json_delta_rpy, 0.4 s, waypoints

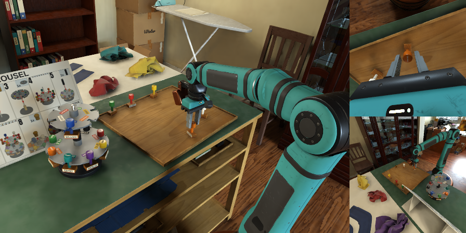R 487 -126 887, 0 0 -100, -3 100 0, 36. Camera -179 600 1523, 62 -58 -53, -65 -76 7

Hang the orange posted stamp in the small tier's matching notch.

{"arm": {"position": {"x": -0.2, "y": 0.5, "z": 7.9}, "grip": 0.00}}
